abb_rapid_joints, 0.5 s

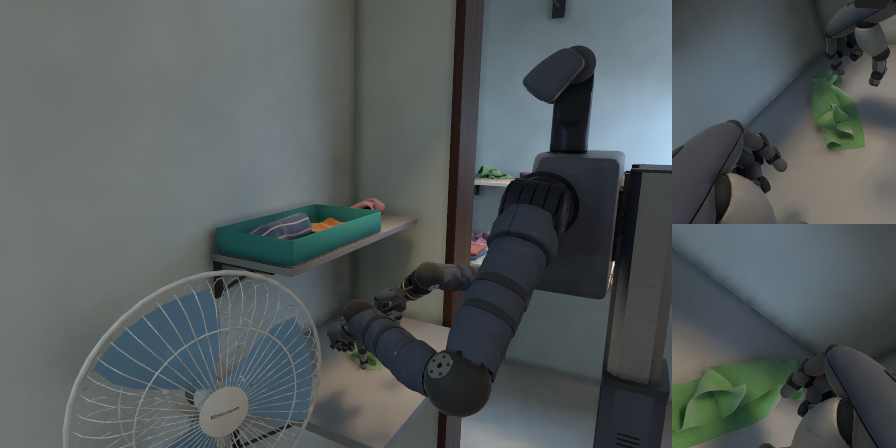R joints 25 17 -61 107 -16 -92 68, 487 -54 858, 17 -11 -98, 97 -17 18, 30, tips 15 15 124, 15 77 126, 6 44 74, -10 41 66, -21 39 59. L joints 7 51 -30 113 61 -40 -1, 451 170 872, 2 -32 -95, -81 55 -20, 33, tips 15 -13 124, 15 -80 125, 6 -44 75, -10 -40 66, -21 -39 59. Torso joints 764. Base. Camera -77 1109 1419, 52 -83 -21, -85 -53 0
T_ROB_R: MoveAbsJ [25.0,16.9,-61.0,106.9,-16.1,-91.5,67.7], vmax, fine, tool0;
T_ROB_R: g_MoveTo 30.4;
T_ROB_R: Set_thumb [14.9,15.0,124.3];
T_ROB_R: Set_index [14.9,77.4,125.7];
T_ROB_R: Set_middle [6.3,43.6,73.9];
T_ROB_R: Set_ring [-9.7,40.6,66.1];
T_ROB_R: Set_little [-20.9,38.7,59.4];
T_ROB_L: MoveAbsJ [7.0,50.5,-30.4,112.9,61.4,-40.4,-1.2], vmax, fine, tool0;
T_ROB_L: g_MoveTo 33.3;
T_ROB_L: Set_thumb [15.0,-13.4,124.3];
T_ROB_L: Set_index [15.2,-79.8,125.4];
T_ROB_L: Set_middle [6.1,-43.5,74.5];
T_ROB_L: Set_ring [-9.6,-40.1,66.2];
T_ROB_L: Set_little [-21.1,-39.3,59.2];
Set_torso [764.3];
Set_base [0.0,0.0,0.0];

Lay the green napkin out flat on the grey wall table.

T_ROB_R: MoveAbsJ [25.1,17.3,-60.7,106.7,-16.8,-91.0,68.1], vmax, fine, tool0;
T_ROB_R: g_MoveTo 30.1;
T_ROB_R: Set_thumb [14.9,15.6,124.3];
T_ROB_R: Set_ring [-9.9,40.1,66.0];
T_ROB_R: Set_little [-21.4,38.4,59.5];
T_ROB_L: g_MoveTo 33.4;
T_ROB_L: Set_thumb [15.1,-13.2,124.3];
T_ROB_L: Set_index [15.2,-79.4,125.4];
T_ROB_L: Set_middle [5.8,-43.5,73.8];
T_ROB_L: Set_ring [-9.6,-40.1,66.3];
T_ROB_L: Set_little [-20.9,-39.3,59.3];
Set_base [0.1,0.0,0.0];
